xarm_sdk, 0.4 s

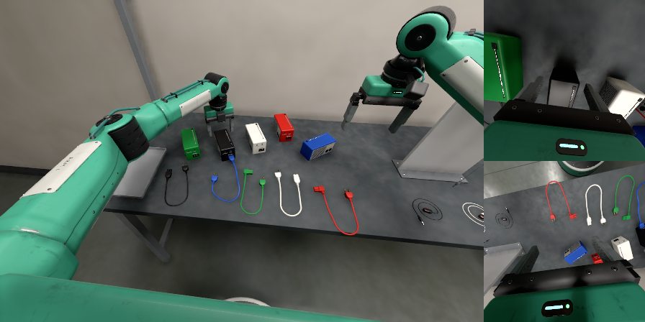R 576 -276 298, 0 0 -100, 0 100 0, 110. L 791 170 72, 0 0 -100, 41 -91 0, 84. Camera 135 7 612, 67 7 -74, 11 -99 0
right.set_servo_cartesian([575.9, -275.7, 298.3, 179.9, 0.0, -180.0])
right.set_gripper_position(850)
left.set_servo_cartesian([791.0, 169.7, 72.1, 179.8, 0.1, 24.4])
left.set_gripper_position(649)

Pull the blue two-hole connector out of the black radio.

right.set_servo_cartesian([576.1, -275.8, 298.2, 180.0, 0.0, -180.0])
left.set_servo_cartesian([789.3, 170.3, 15.2, 179.9, 0.2, 24.5])
